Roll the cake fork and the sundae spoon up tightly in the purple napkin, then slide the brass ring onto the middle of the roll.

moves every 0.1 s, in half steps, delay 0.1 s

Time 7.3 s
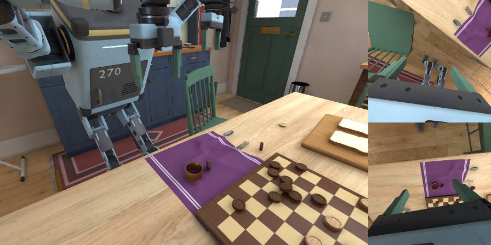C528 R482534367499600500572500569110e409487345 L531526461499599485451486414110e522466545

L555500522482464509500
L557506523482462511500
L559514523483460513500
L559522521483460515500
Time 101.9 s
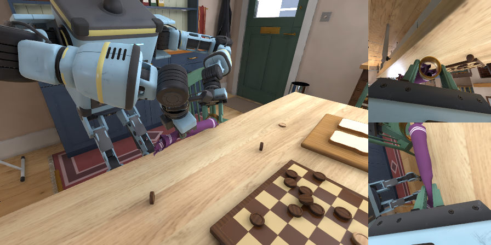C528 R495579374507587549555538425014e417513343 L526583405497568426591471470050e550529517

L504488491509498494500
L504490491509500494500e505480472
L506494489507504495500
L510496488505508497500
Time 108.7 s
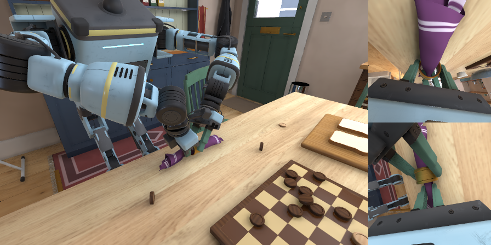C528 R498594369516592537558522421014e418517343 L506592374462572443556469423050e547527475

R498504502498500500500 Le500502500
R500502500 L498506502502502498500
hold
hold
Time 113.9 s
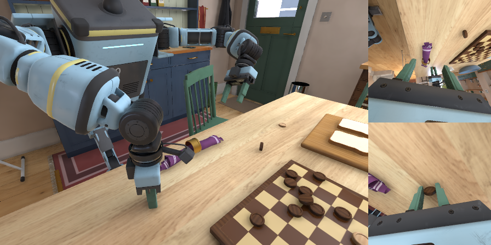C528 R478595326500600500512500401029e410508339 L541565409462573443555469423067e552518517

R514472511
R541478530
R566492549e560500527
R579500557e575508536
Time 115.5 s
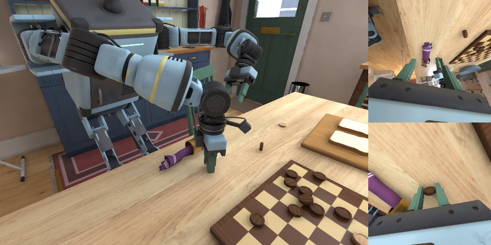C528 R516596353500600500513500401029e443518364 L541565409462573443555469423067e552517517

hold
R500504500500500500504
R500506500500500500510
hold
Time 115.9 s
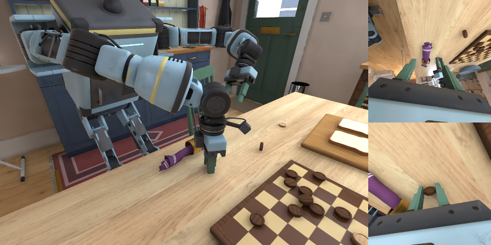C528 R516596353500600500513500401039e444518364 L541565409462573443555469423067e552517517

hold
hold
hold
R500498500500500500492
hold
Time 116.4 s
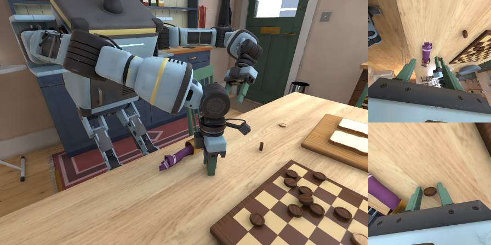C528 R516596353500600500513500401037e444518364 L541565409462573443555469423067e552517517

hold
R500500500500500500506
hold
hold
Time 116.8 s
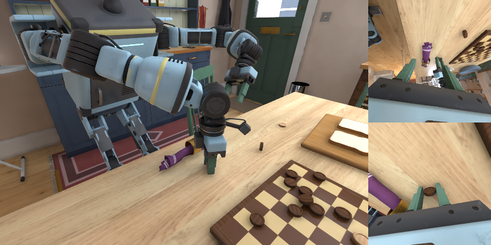C528 R516596353500600500513500401037e444518364 L541565409462573443555469423067e552517517

hold
R500500500500500500509
hold
R500496500
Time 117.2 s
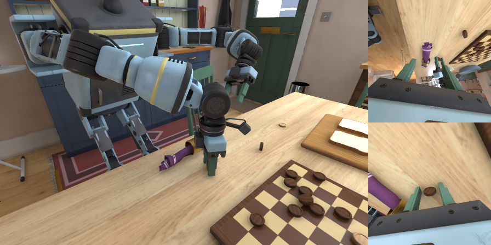C528 R516596353500600500513500401046e444518364 L541565409462573443555469423067e552517517

R500488500
R500480500
R500464500
R498450500
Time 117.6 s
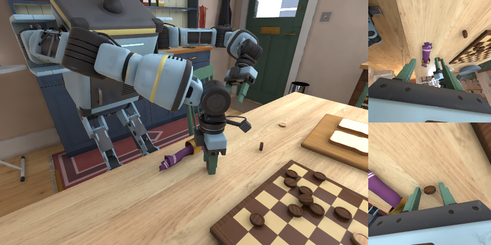C528 R516593353500600500513500401046e443515363 L541565409462573443555469423067e552517517

R493444497
R481448492500498500500
R455450479500488500500
R427452468500478500500
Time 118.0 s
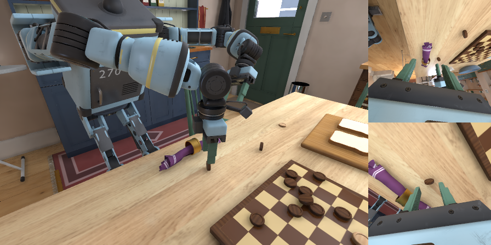C528 R513582352500600500514500401046e437506358 L541565409462573443555469423067e552517517

R407456462500474500500e412444439
R401460461500474500500e404446446
R401462461500474500500
R407464462500476500500
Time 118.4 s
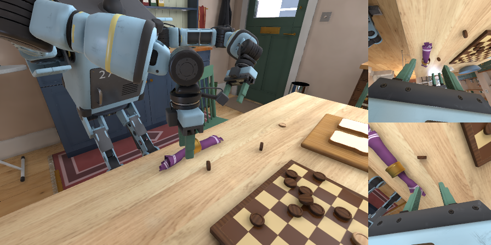C528 R491571343501600500535499406046e417495346 L541565409462573443555469423067e552517517

R428476472500482502500
R455484481500488502500
R479492492
R494496497502498500500
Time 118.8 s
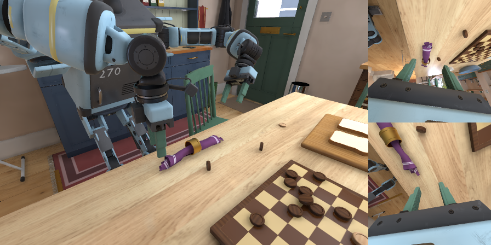C528 R480568339500600500543500410046e406492341 L541565409462573443555469423067e552517517

hold
R500500500500500500500
R500502500
hold
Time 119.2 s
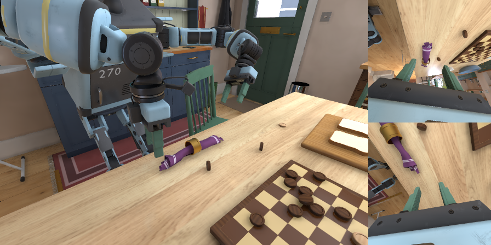C528 R479568339500600500544500410046e406492341 L541565409462573443555469423067e552517517

hold
hold
hold
hold
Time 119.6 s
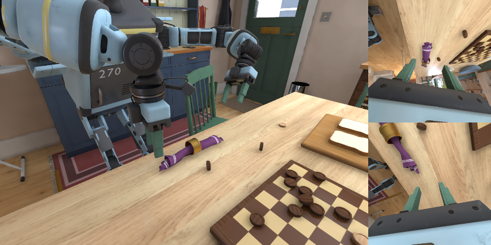C528 R480568339500600500544500410046e406492341 L541565409462573443555469423067e552517517

hold
hold
hold
hold
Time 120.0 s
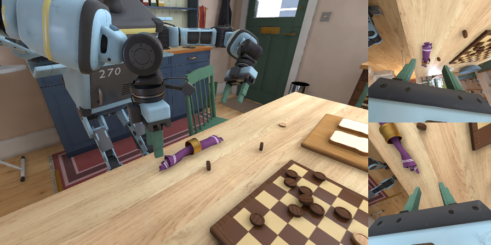C528 R480568339500600500544500410046e406492341 L541565409462573443555469423067e552517517

done
